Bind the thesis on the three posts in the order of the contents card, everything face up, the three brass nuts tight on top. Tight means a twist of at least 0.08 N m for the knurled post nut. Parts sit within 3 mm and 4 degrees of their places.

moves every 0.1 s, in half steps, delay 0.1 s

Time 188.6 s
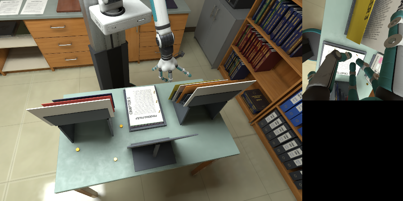C555 R544677412521597490465498406018t500483647i613463629m511514647r490514647l389464631e490532460

R568478501477472506500
R568478501477472506500
R566480502475472506500
R566480502474472504500
R563480500474472504500
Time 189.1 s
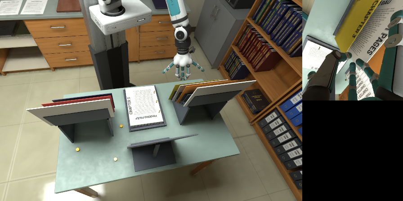C555 R563672412520594473491475404018t500483647i613463629m511514647r490514647l389464631e497534466

R557482500476472504500
R544488500482478502500
R530490501487486500500
R515492501493492498500
R503496501
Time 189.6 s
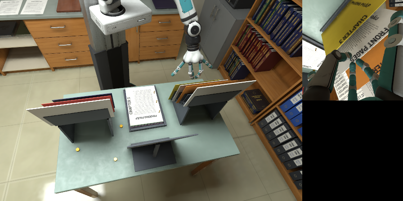C555 R574669411524590464508461408018t500483647i613463629m511514647r490514647l389464631e502535469

hold
hold
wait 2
R494498500
R491498499
hold
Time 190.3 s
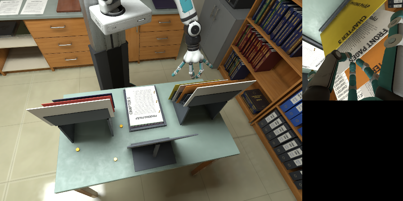C555 R574669411524590464508461408018t500483647i613463629m511514647r490514647l389464631e501535469

hold
R498498501
R498500501
R497514505
R495530512498500501500
R495546516
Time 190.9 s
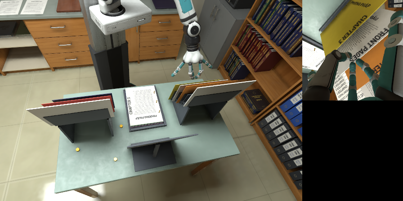C555 R574671412524590463508461408018t500483647i613463629m511514647r490514647l389464631e503537468

R495556516
R494556513
R495548510500500500500
R496538508
R496532506
